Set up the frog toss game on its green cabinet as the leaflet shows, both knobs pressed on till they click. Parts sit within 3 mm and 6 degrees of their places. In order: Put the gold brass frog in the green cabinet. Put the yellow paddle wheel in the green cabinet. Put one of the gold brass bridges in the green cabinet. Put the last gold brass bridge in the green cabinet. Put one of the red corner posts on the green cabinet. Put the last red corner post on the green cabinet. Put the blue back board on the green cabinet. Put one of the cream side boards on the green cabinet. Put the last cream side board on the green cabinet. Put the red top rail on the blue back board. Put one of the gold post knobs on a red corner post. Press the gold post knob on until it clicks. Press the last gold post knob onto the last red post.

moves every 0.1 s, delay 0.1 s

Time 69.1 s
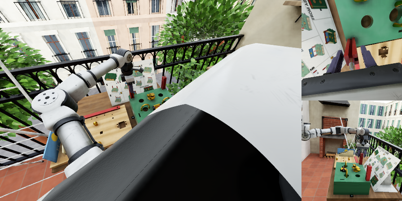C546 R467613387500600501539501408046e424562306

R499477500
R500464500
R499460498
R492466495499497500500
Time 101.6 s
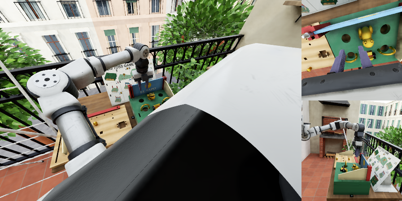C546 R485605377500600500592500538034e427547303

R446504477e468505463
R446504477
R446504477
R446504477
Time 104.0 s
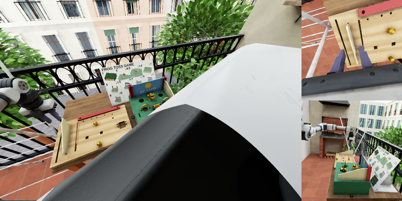C546 R370618327500600499593500537034e401561242

hold
R500508500
R500518500
R500531500500499501500e497518500
R500537501
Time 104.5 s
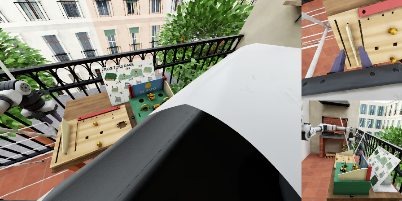C546 R370623327500600499593501537034e400564242

R500538500
R500533500
R501525500
R501519500
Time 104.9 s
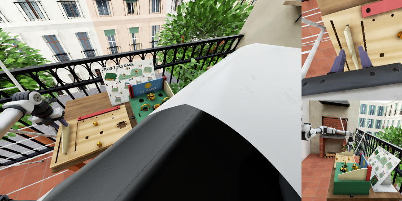C546 R370637327499600499592501538034e400571242

R500510500
hold
hold
R500500500500500500466
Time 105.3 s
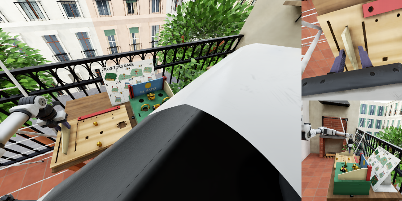C546 R370641327499600499592501538034e400572242

hold
hold
hold
hold
hold
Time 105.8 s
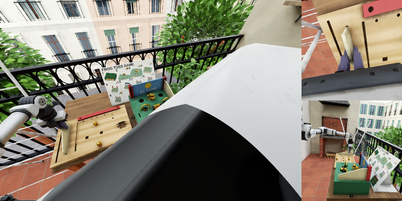C546 R370641327499600499592501538005e400572242

hold
hold
R500490500
R501479501
R506469503500500499500
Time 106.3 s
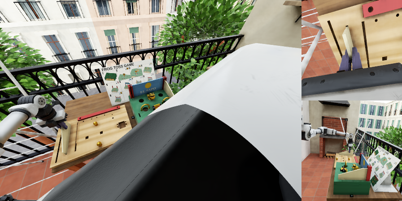C546 R370637327499600499592502538005e400570242

R514467506501500498500
R527470512501500496500
R538473517502500495500
R546476521502500494500
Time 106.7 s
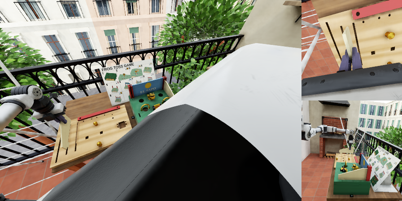C546 R380625332503600501592497538005e400565243

R548476522502500494500
R549476522502500494500
R548476521503500494500
R548476521503500494500
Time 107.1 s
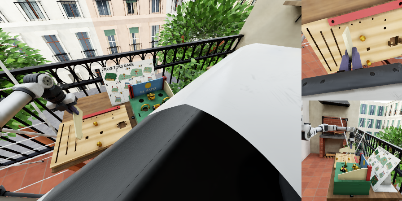C546 R399616340511599504592488538005e401561247

R548476522503500494500
R548476522502500494500
R548476522502500494500
R548476521502500494500
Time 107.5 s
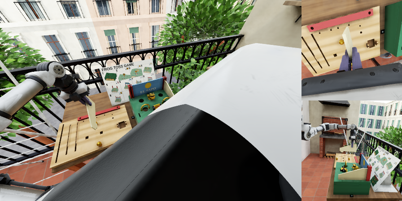C546 R419606349519598507590480538005e402558254

R548476521503500494500
R547476521503500494500
R547476521503500494500
R548476522503500494500
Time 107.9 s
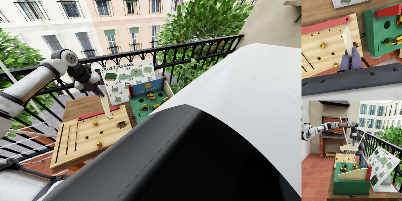C546 R438596358526596511588471537005e404555263

R548476522502500494500
R548475521502500494500e509496527
R547476521503500494500
R542480519503500494500
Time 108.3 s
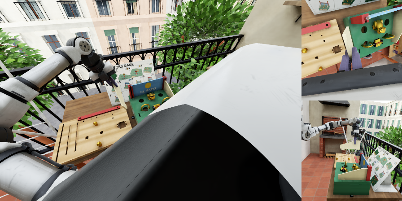C546 R457586366534593514586463536005e408552274

R536485516502500495500
R524497511
R514507507
R505509503500500499500
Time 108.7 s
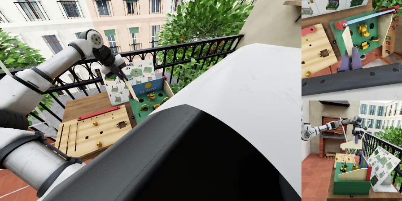C546 R468584371538591516584459535005e410552281

hold
hold
hold
R500504499
R500508498
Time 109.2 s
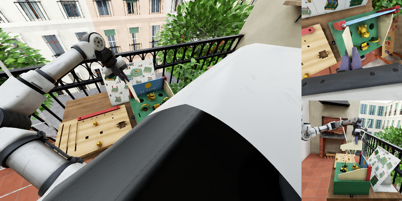C546 R469585372538591516584458535005e410552281

R500510498
R500510499
R499510499
R499510498
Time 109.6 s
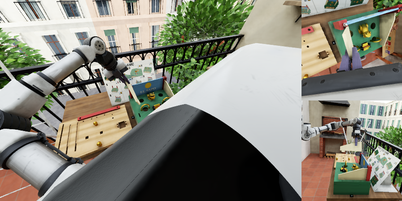C546 R469589371538591516584458535005e409554280

R500509499
R500508499
R499505500
R497503499
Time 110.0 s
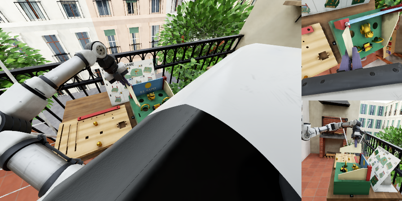C546 R469593370538591516584458535005e409556279

hold
R499501499499500502500
R502500501497500507500
R505500502495500512500
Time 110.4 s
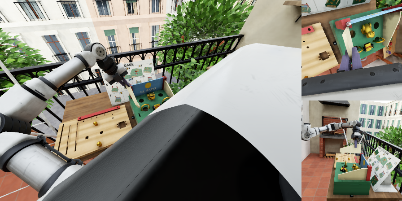C546 R468594370537592515585460535005e410554280

R507500503494500515500
R507501503493500516500
R507502503493501516500e520485525
R507502503494500515500e518495526
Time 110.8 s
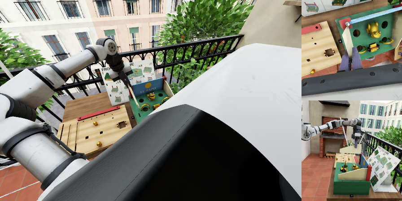C546 R470594371517598507591481538005e417545289

R505502502496500510500e511501518
hold
hold
hold
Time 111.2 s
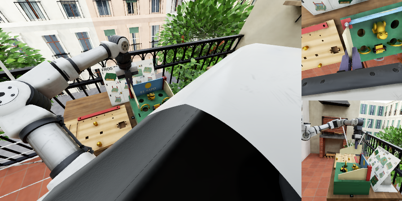C546 R472595372506600502592494538005e420546294

R501502500500500501500
R501503500499500502500
R502504501498500502500
R501504501498500502500
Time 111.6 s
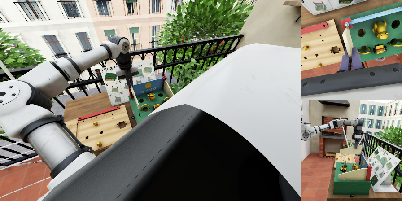C546 R472595372504600502592496538005e421545295

R501504501499500503500
R501505501499500503500
R501508500
R501513500
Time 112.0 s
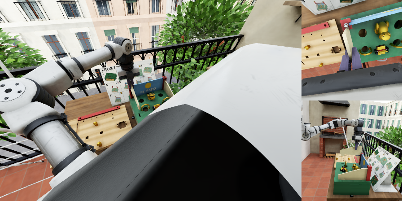C546 R473597373500600500592500538005e422545297

R500520500500499500500
R500525501
R500528501
R501527501
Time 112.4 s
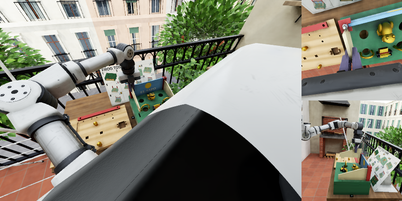C546 R473606373500600499592500539005e421549298

R500524500
R500519500
R500513500
R500508500
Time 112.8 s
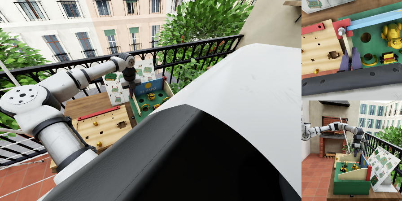C546 R473615373500600499592500539005e421553299

R500504500500501500500
R499502500500502500500
hold
R498502500500503501500
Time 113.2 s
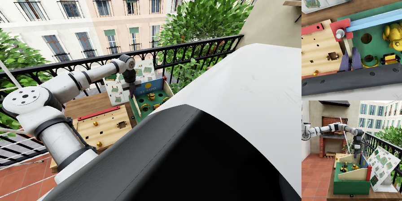C546 R473616373501600499593500538005e420554299

R499502499500502500500
R499502499500500500500
R500503499500499501500
R501504500500499501500
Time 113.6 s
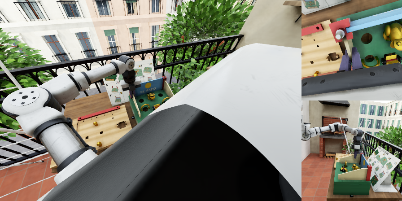C546 R472617373501600499593499538005e420554298

R502507500
R501508499
hold
R500502500
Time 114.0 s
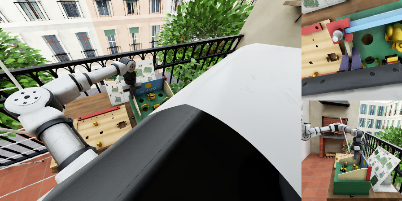C546 R473619372500600500592500538005e420555299

hold
hold
R500502500500500500529
hold
hold
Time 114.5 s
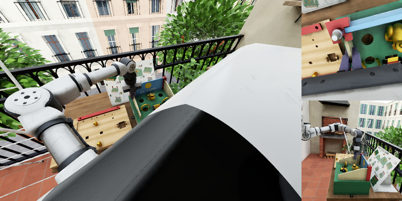C546 R473620372500600500592500538012e420555299

hold
hold
hold
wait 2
R499488500
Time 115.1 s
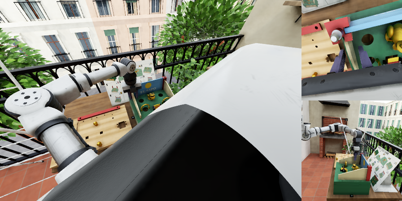C546 R473620372500600500592500538034e420555299

R499476500
R497463500500501500500
R494460499500503500500
R487467498500508500500
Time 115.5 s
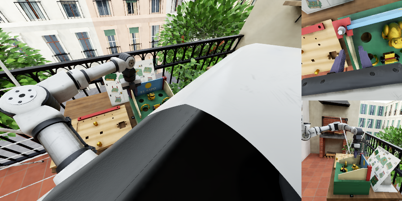C546 R472609372500600500593500537034e421549297

R481481497499513500503
R475495496499517500500
R472505495500520500500
R470511495500521500500
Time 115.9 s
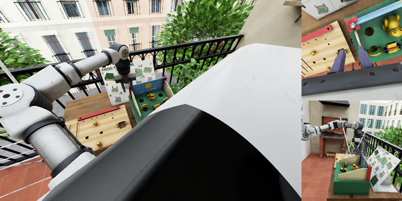C546 R464603371500600499598500519035e417549292

R470513495500520500500
R471513496500520500500
R471514495500520500503
R471514495500520500500
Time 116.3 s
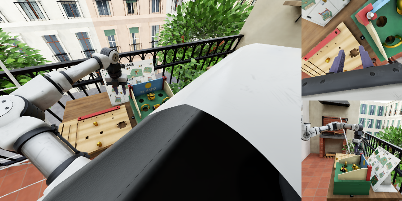C546 R452608369500600499600500490040e413554287

R470514495500520500500
R471513496500520500500
R471513496500520500503
R471513495500520500500
